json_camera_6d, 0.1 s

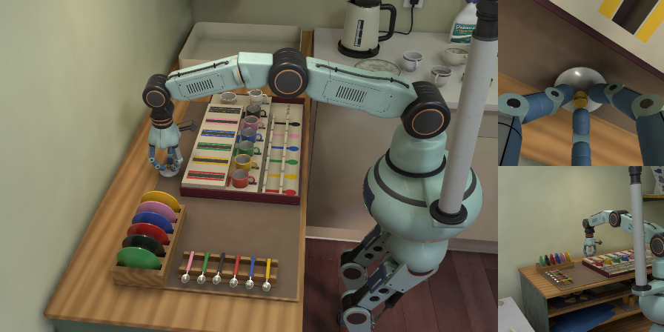R -242 -4 1430, 0 77 63, -11 63 -77, 19, tips 0 -17 147, 15 9 147, -15 9 146. Base. Camera 940, 0 -78 -63
{"arm": {"position": [-0.242, -0.004, 1.430], "rotation": [0.994, 0.071, -0.089, -0.114, 0.629, -0.769], "gripper": 0.019, "thumb": [0.000, -0.017, 0.147], "index": [0.015, 0.009, 0.147], "middle": [-0.015, 0.009, 0.146]}, "base": [0.000, 0.000, 0.000]}

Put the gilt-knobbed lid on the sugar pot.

{"arm": {"position": [-0.242, -0.004, 1.430], "rotation": [0.994, 0.071, -0.089, -0.114, 0.629, -0.769], "gripper": 0.009, "thumb": [0.000, -0.011, 0.147], "index": [0.010, 0.006, 0.147], "middle": [-0.011, 0.007, 0.146]}, "base": [0.000, 0.000, 0.000]}
